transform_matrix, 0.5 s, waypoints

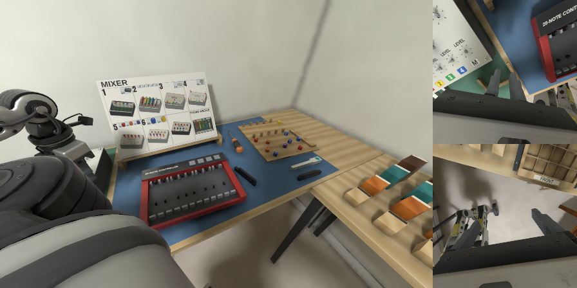R 294 -407 248, 0 0 -100, 0 -100 0, 110. L 77 514 137, 0 0 -100, 34 -94 0, 20. Base. Head 40 37. Camera 106 56 459, 61 51 -60, 64 -77 0
right matrix: 1.000 0.000 0.001 0.294 0.000 -1.000 0.000 -0.407 0.001 0.000 -1.000 0.248; gripper: 0.110
left matrix: 0.940 0.341 0.004 0.077 0.341 -0.940 0.004 0.514 0.005 -0.002 -1.000 0.137; gripper: 0.020
base: 0.000 0.000 0.000
head: 0.699 0.650

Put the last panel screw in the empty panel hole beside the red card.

right matrix: 1.000 0.000 0.000 0.294 0.000 -1.000 0.000 -0.407 0.000 0.000 -1.000 0.247
left matrix: 0.994 0.106 -0.003 0.239 0.106 -0.994 0.004 0.416 -0.003 -0.004 -1.000 0.137
